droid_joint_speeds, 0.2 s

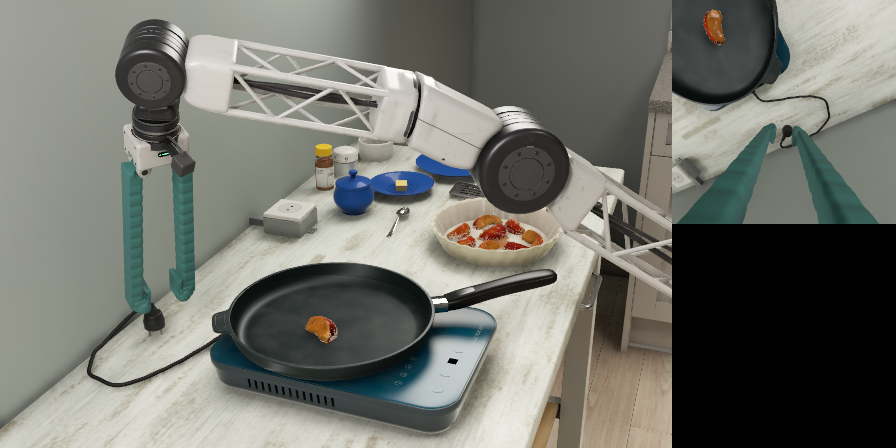R joints -29 50 27 -16 96 61, 1086 437 996, 24 -18 -95, 57 82 -1, 42. Torso joints 181. Camera 319 1415 1646, 38 -83 -41, -91 -40 -4

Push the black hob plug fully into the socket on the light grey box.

[0.00, 0.02, -0.04, 0.00, 0.02, 0.00, 0.78, 0.000]
